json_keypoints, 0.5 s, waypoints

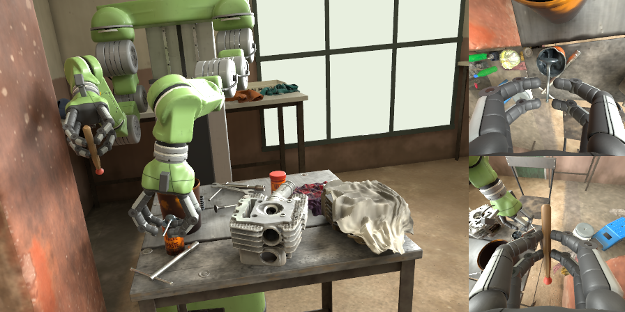R 585 -135 224, 78 25 -58, 31 -95 0, 7, tips 18 -11 146, 18 12 146, -18 12 145, -18 -12 145. L 705 16 69, 3 -21 -98, 5 98 -21, 16, tips 19 16 131, 18 -16 131, -18 -16 131, -18 16 130. Base. Camera 1317 167 398, -96 -1 -29, 2 100 -9
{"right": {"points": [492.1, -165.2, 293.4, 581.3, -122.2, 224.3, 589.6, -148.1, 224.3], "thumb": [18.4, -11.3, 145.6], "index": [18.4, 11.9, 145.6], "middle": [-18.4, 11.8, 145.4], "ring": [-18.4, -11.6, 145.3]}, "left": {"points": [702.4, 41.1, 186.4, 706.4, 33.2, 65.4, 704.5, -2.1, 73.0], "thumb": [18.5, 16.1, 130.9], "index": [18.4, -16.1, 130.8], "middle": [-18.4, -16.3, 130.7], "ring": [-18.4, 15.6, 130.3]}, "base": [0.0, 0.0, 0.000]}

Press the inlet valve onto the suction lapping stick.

{"right": {"points": [492.0, -165.2, 293.0, 582.3, -125.8, 223.8, 588.4, -144.8, 223.8], "thumb": [18.4, 13.8, 131.9], "index": [18.4, -25.1, 120.7], "middle": [-18.4, -23.4, 122.8], "ring": [-18.4, 21.5, 126.2]}, "left": {"points": [702.0, 41.3, 183.1, 706.0, 29.2, 63.0, 704.6, 2.5, 68.7], "thumb": [18.5, 11.1, 130.9], "index": [18.4, -11.1, 130.8], "middle": [-18.4, -11.3, 130.6], "ring": [-18.4, 10.6, 130.3]}, "base": [0.0, -0.2, 0.000]}
